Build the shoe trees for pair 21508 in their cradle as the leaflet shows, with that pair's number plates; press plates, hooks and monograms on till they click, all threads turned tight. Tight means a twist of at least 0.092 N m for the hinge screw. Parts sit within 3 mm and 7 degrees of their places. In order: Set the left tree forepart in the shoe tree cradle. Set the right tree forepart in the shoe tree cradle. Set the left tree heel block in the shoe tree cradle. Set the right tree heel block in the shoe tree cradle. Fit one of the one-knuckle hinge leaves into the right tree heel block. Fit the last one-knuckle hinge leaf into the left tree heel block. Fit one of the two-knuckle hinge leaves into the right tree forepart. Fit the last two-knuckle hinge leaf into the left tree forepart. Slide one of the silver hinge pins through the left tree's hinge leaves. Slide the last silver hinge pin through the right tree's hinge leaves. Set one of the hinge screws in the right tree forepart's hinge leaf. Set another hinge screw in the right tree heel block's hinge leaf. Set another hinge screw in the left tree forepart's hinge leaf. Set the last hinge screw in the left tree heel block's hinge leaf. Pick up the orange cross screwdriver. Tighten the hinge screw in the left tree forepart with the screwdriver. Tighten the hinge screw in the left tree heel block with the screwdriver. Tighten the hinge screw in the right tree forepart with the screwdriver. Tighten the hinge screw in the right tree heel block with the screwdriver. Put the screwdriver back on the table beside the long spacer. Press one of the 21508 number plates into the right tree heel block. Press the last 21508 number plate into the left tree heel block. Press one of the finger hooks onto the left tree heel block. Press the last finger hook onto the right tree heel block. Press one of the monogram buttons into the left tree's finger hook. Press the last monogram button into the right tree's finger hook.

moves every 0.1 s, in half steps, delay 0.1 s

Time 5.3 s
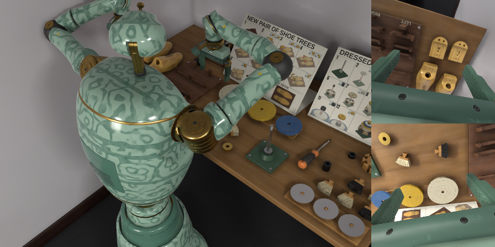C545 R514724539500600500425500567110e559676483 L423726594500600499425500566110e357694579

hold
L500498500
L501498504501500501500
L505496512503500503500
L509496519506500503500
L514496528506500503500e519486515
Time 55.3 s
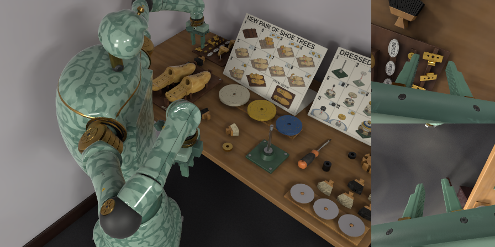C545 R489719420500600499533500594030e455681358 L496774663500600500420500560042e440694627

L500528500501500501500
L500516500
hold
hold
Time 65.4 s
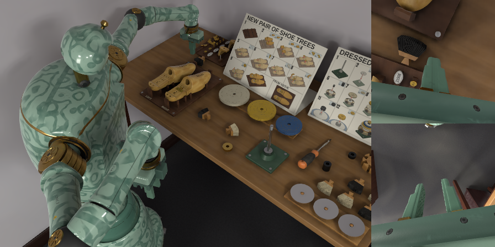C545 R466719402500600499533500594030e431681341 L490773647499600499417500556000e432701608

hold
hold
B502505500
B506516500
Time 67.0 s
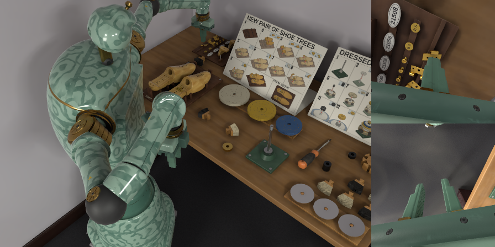C545 R480719429500600499533500594030e446681368 L504773674499600500417500555000e446701635

hold
hold
hold
hold
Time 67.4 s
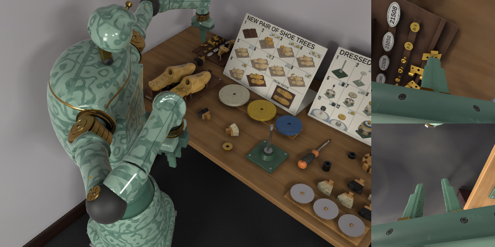C545 R480719429500600499533500594030e446681368 L504773674499600499417500555000e446701635

L500502500
L503504500
L506508500
L508510500
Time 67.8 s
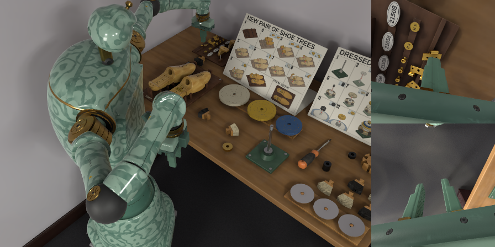C545 R480719429500600499533500594030e446681367 L504774674499600499417500555000e446701635

L507510502
L506508500
L506508500
L504510502
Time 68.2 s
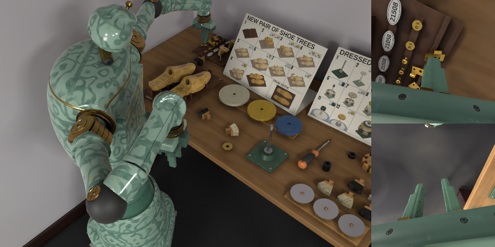C545 R480719429500600499533500594030e446681367 L505776674499600499417500555000e448703635

L501510501
L500510500
L499510499
L499510499
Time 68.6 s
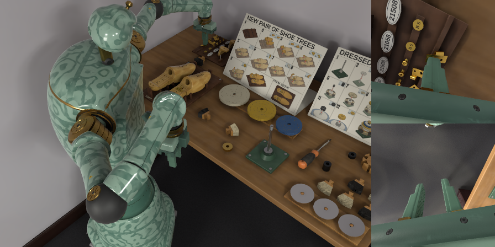C545 R480719429500600499533500594030e446681367 L506778674499600499417500555000e450704634

L500512500
L500500500
hold
hold
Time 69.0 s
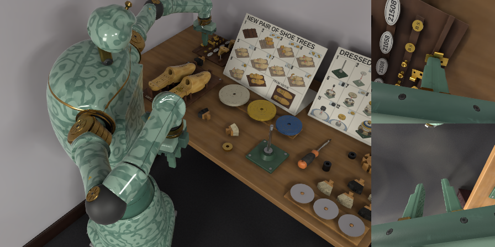C545 R480719429500600499533500594030e446681367 L506779674499600500417500556000e450704634

hold
hold
hold
hold
